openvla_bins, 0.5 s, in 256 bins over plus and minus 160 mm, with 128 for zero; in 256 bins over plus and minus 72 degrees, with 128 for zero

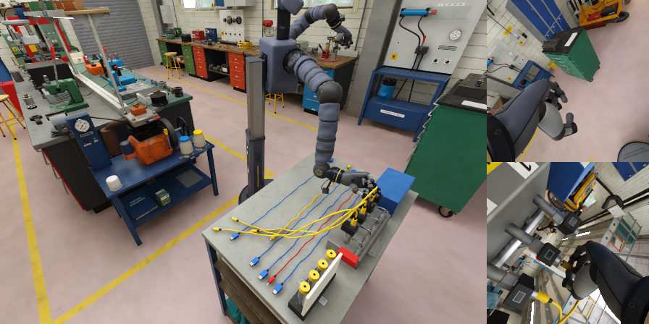R 481 133 815, 22 53 -82, 97 -17 15, 0, tips 16 40 104, 18 61 107, 6 35 82, -10 43 56, -22 42 51. L 579 -658 1308, 4 81 59, -98 15 -13, 13, tips 17 -27 106, 17 -67 107, 6 -43 74, -10 -40 66, -21 -39 60. Base. Camera 807, -4 -81 -59

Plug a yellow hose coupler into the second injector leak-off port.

126 134 132 128 128 128 0 128 128 128 128 128 128 128 126 134 128 128 128 128 128 128 128 128 128 128 128 128 35 128 128 128 128 128 128 128 128 128 128 128 128 128 128 128 128 128 128
